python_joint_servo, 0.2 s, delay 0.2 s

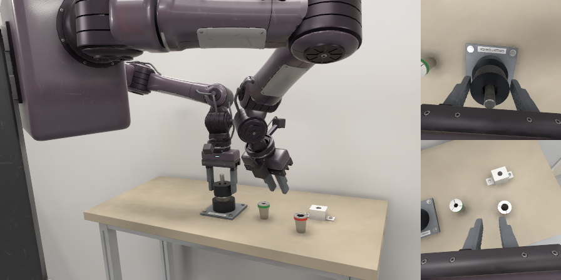R joints 85 44 -112 114 -46 -37 -46, 495 -115 132, 50 12 -86, 24 -97 0, 27. L joints 71 29 -92 85 -77 -16 173, 476 114 77, 0 0 -100, -47 88 1, 67. Torso joints 877. Base. Camera -98 -751 434, 52 83 -19, 84 -54 -7
right.servo_j([1.488, 0.766, -1.958, 1.988, -0.796, -0.646, -0.799])
right.gripper.move(0.027)
left.servo_j([1.240, 0.501, -1.613, 1.486, -1.344, -0.272, 3.017])
left.gripper.move(0.067)
torso.move(0.877)
base.move(0.000, 0.000, 0.000)

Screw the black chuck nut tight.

right.servo_j([1.488, 0.766, -1.958, 1.989, -0.797, -0.647, -0.798])
left.servo_j([1.240, 0.502, -1.614, 1.488, -1.344, -0.272, 3.015])
left.gripper.move(0.046)
